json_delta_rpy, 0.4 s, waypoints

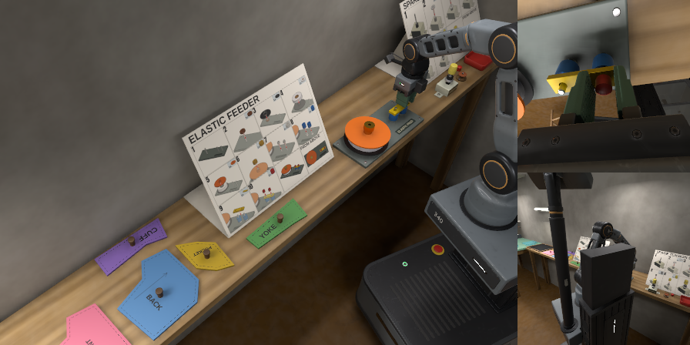R 68 -407 872, 0 1 -100, -95 -32 0, 25. Base. Camera 994 497 1906, -28 -60 -75, -91 42 0

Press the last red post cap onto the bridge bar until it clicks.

{"arm": {"position": {"x": -12.6, "y": -8.2, "z": 35.9}, "rotation": {"roll": -0.1, "pitch": 0.0, "yaw": -1.0}, "grip": 0.30}, "base": {"forward": -0.1, "left": 0.0, "turn_left": 0.0}}
